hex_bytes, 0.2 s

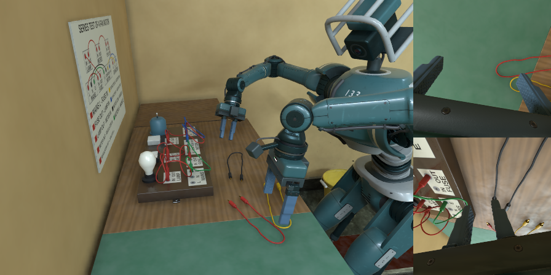R 53 480 1164, -23 84 -49, 92 35 18, 28. L 135 421 615, -18 98 -1, -10 0 99, 110. Base. Camera 595, -2 38 92, 100 5 0

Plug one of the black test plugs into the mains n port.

6DB88B8DB7D770A9A1BEA800800800800800800000800800800
